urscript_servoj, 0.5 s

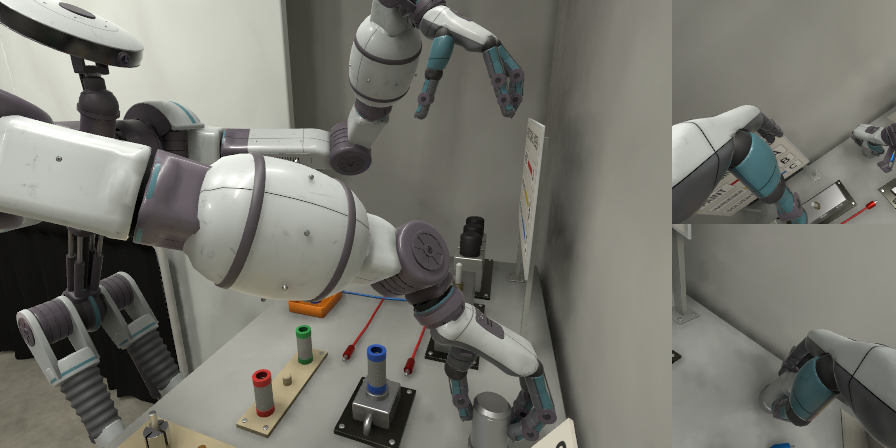R joints 123 22 -119 78 -112 44 -116, 918 -32 933, 0 0 -100, 99 14 0, 38, tips 21 28 153, 30 86 154, 6 87 155. L joints 107 32 -39 90 51 -109 35, 820 204 1333, 0 0 -100, -100 0 0, 119, tips 22 14 152, 30 -130 154, 6 -130 154. Torso joints 464. Base. Camera 940 -489 1334, -46 84 -29, 88 47 -4
servoj([2.1551, 0.3878, -2.0744, 1.3553, -1.9470, 0.7695, -2.0270]) # right
rq_move(173) # right
set_thumb([0.021, 0.028, 0.153]) # right
set_index([0.030, 0.086, 0.154]) # right
set_middle([0.006, 0.087, 0.155]) # right
servoj([1.8730, 0.5560, -0.6867, 1.5749, 0.8932, -1.8978, 0.6043]) # left
rq_move(0) # left
set_thumb([0.022, 0.014, 0.152]) # left
set_index([0.030, -0.130, 0.154]) # left
set_middle([0.006, -0.130, 0.154]) # left
set_torso([0.464])
set_base([0.000, 0.000, 0.0000])

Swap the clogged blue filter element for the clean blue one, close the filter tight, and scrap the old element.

servoj([2.2434, 0.4335, -2.0147, 1.3983, -1.8133, 0.8120, -2.2125]) # right
rq_move(206) # right
set_thumb([0.023, 0.054, 0.146]) # right
set_index([0.029, 0.068, 0.150]) # right
set_middle([0.006, 0.076, 0.152]) # right
servoj([1.8726, 0.5561, -0.6868, 1.5763, 0.8932, -1.8985, 0.6051]) # left
set_base([0.000, 0.000, -0.0001])
